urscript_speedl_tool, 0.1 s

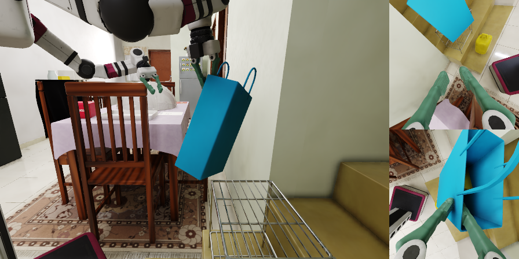R 43 14 561, 18 98 12, 79 -7 -61, 3. L -178 39 852, 50 74 -45, -75 12 -65, 24. Camera 663, 0 26 97, 100 -1 0

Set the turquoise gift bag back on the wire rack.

speedl(in_tool([0.002, 0.072, 0.016, -0.28, -0.07, 0.58]), a=5) # right
rq_move(255) # right
speedl(in_tool([0.001, 0.000, 0.001, 0.00, 0.00, 0.00]), a=5) # left
rq_move(194) # left
